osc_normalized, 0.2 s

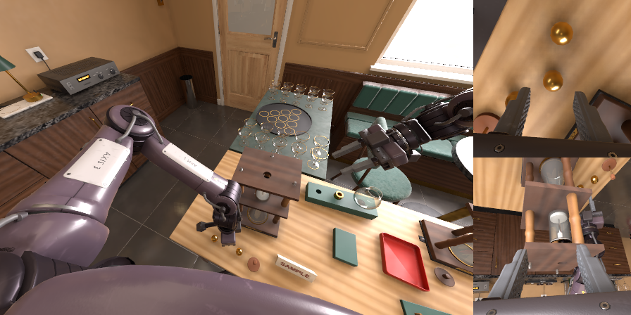R 477 -230 387, -13 70 -70, -98 -17 0, 52. L 300 78 70, 0 0 -100, 97 26 0, 46. Base. Head 11 49. Camera 132 13 745, 64 13 -76, 19 -98 0

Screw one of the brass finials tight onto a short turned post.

[-0.002, 0.016, 0.000, 0.000, 0.000, 0.000, 0.05, 0.002, 0.011, -0.004, 0.000, 0.000, 0.000, 0.16, 0.000, 0.000, 0.000, 0.000, 0.000]
